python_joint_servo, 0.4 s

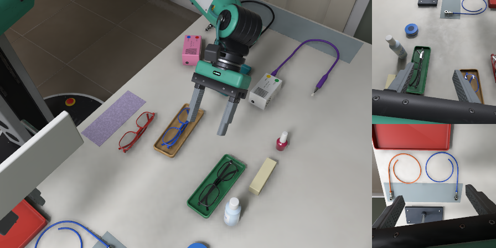R joints 93 67 -84 103 -87 98 -144, 557 -414 190, 0 0 -100, 0 100 0, 110. L joints 74 14 -66 61 -78 68 -68, 741 -50 143, 0 -72 -69, -96 19 -20, 70. Torso joints 577. Camera 917 -439 756, -29 49 -82, 89 45 -4
right.servo_j([1.626, 1.171, -1.472, 1.792, -1.517, 1.710, -2.516])
right.gripper.move(0.110)
left.servo_j([1.293, 0.249, -1.147, 1.066, -1.366, 1.195, -1.194])
left.gripper.move(0.070)
torso.move(0.577)

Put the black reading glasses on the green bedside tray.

finish()
